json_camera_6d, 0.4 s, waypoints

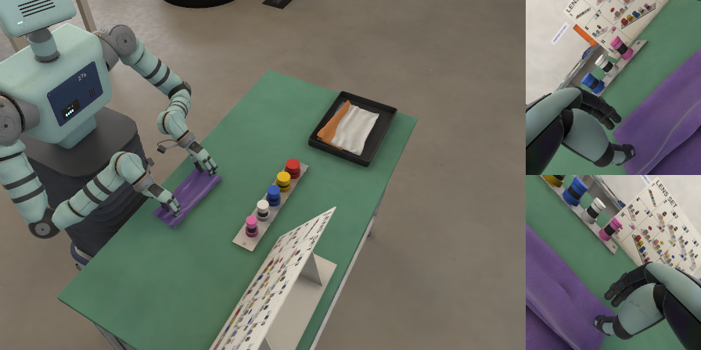R -289 114 1306, 17 72 67, 83 26 -49, 23, tips 13 21 104, 18 57 105, 4 57 105. L -194 -11 1414, 18 72 67, -83 -25 49, 31, tips 12 -17 104, 18 -61 105, 4 -61 105. Base. Camera 1103, 0 -65 -76
{"right": {"position": [-0.289, 0.114, 1.306], "rotation": [0.524, -0.647, 0.554, 0.834, 0.256, -0.489], "gripper": 0.023, "thumb": [0.013, 0.021, 0.104], "index": [0.018, 0.057, 0.105], "middle": [0.004, 0.057, 0.105]}, "left": {"position": [-0.194, -0.011, 1.414], "rotation": [-0.523, 0.646, -0.556, -0.833, -0.251, 0.493], "gripper": 0.031, "thumb": [0.012, -0.017, 0.104], "index": [0.018, -0.061, 0.105], "middle": [0.004, -0.061, 0.105]}, "base": [0.000, 0.000, 0.000]}

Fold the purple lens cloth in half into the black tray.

{"right": {"position": [-0.275, 0.115, 1.291], "rotation": [0.540, -0.643, 0.543, 0.840, 0.374, -0.393], "gripper": 0.029, "thumb": [0.013, 0.019, 0.104], "index": [0.018, 0.060, 0.105], "middle": [0.004, 0.060, 0.105]}, "left": {"position": [-0.175, -0.011, 1.401], "rotation": [-0.537, 0.644, -0.545, -0.840, -0.348, 0.417], "gripper": 0.023, "thumb": [0.014, -0.024, 0.103], "index": [0.018, -0.055, 0.104], "middle": [0.004, -0.057, 0.104]}, "base": [0.000, 0.000, 0.000]}
